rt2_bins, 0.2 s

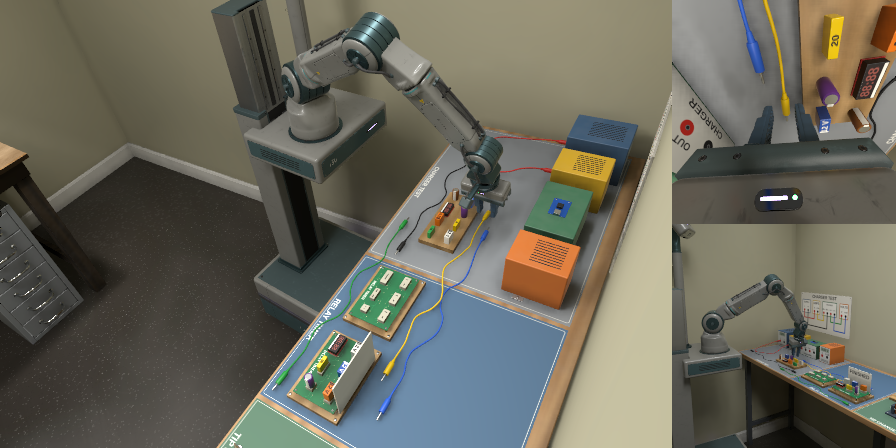R 604 25 33, -1 26 -97, -100 -3 0, 28. Camera 977 -909 948, -52 52 -68, 78 61 -13

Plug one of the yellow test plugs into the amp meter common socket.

0 128 127 122 128 128 128 190
